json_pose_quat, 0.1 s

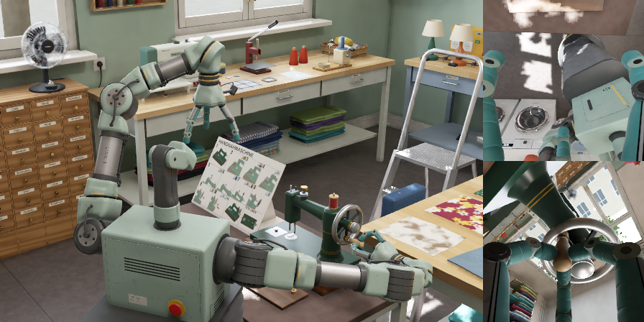R 574 -389 167, 53 85 0, -32 19 93, 16, tips 0 -17 132, 13 7 132, -14 8 132. L 373 26 552, 0 0 -100, 0 -100 0, 142, tips 0 82 147, 71 -41 147, -71 -41 147. Base. Camera -1244 -654 1150, 88 32 -36, 34 -94 0
{"right": {"position": [0.574, -0.389, 0.167], "rotation": [0.320, 0.061, 0.704, 0.632], "gripper": 0.016, "thumb": [0.000, -0.017, 0.132], "index": [0.013, 0.007, 0.132], "middle": [-0.014, 0.008, 0.132]}, "left": {"position": [0.373, 0.026, 0.552], "rotation": [0.001, -1.000, 0.000, 0.001], "gripper": 0.142, "thumb": [0.000, 0.082, 0.147], "index": [0.071, -0.041, 0.147], "middle": [-0.071, -0.041, 0.147]}, "base": [0.000, 0.000, 0.000]}

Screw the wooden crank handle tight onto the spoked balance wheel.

{"right": {"position": [0.574, -0.390, 0.166], "rotation": [0.116, 0.267, 0.659, 0.694], "gripper": 0.001, "thumb": [0.000, -0.012, 0.129], "index": [0.006, 0.003, 0.128], "middle": [-0.007, 0.003, 0.127]}}
